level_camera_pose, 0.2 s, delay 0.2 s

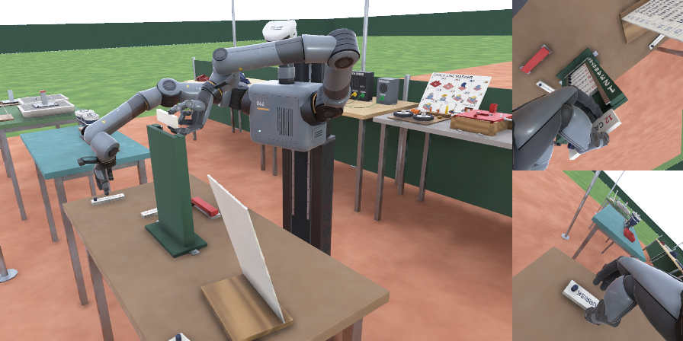R -596 557 1402, 0 100 2, -51 -2 86, 44, tips 16 16 124, 26 77 125, 6 77 125, -13 40 66. L -240 236 1104, -82 1 -57, 0 -100 -2, 27, tips 17 -24 124, 25 -68 125, 6 -67 125, -14 -43 56. Base. Camera 612, -1 34 94, 100 3 0
R351639600500600502449498586044t500500500i500500500m500500500r500500500 L440559526418501443500400498027t500500500i500500500m500500500r500500500 B500500500

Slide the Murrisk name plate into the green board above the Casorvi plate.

R351642601500600501450499587045i500499500m500499500r500500499 L439560526418501442498400500013t500487497i499507499m500507498
